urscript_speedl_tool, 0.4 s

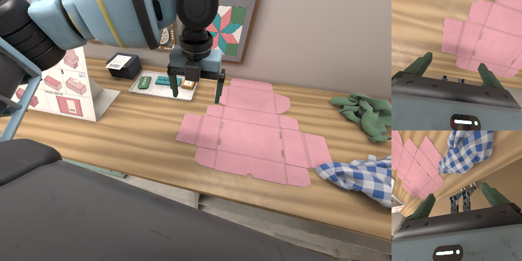R 517 254 54, -30 93 23, 72 37 -58, 110. L 1 284 328, 0 100 0, 98 0 -22, 110. Base. Head 18 54. Camera 467, 0 81 59, 100 0 0

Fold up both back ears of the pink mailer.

speedl(in_tool([0.052, -0.069, 0.124, 0.10, -0.18, -0.15]), a=5) # right
rq_move(0) # right
speedl(in_tool([0.000, 0.000, 0.000, 0.00, 0.00, 0.00]), a=5) # left
rq_move(0) # left
set_base([0.000, 0.000, 0.000])
set_head([0.00, 0.00])
